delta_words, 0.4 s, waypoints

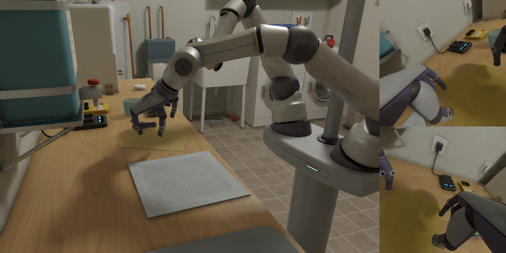R -94 347 1003, -1 98 -18, -98 3 22, 23, tips 16 20 137, 25 82 138, 5 36 99, -11 30 88. L -120 343 822, 3 99 17, 100 -2 -6, 23, tips 16 -20 137, 25 -82 138, 5 -37 99, -11 -31 88. Camera 398, 0 37 93, 100 0 0

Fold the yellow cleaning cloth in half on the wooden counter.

R left 2 down 42 near 2 tipaway 0 close 1t500500500i500500500m500499500r500499500 L right 2 down 46 away 2 tipaway 0 close 1t500500501i500499500m500500500r500500500
